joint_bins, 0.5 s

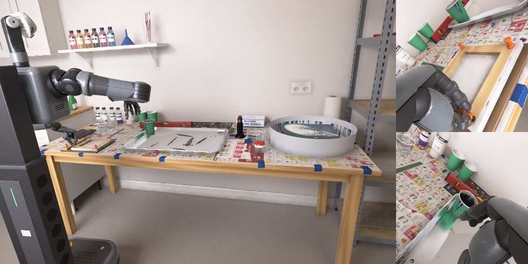R joints 24 75 -41 128 38 -63 63, 537 -240 224, 0 2 -100, 100 2 0, 96, tips 17 -13 122, 29 104 124, 6 107 125, -18 107 121. L joints -6 46 -34 120 26 -45 10, 458 171 58, 7 -3 -100, -82 57 -7, 3, tips 16 -38 122, 24 -57 125, 6 -58 125, -14 -43 56. Torso joints 716. Base. Camera -928 -974 603, 93 19 -31, 18 -98 -6

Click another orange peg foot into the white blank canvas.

128 128 128 128 128 128 128 255 128 128 128 128 128 128 128 128 128 128 128 128 129 126 126 123 128 131 127 0 128 128 128 128 128 127 128 128 126 128 128 128 128 128 128 128
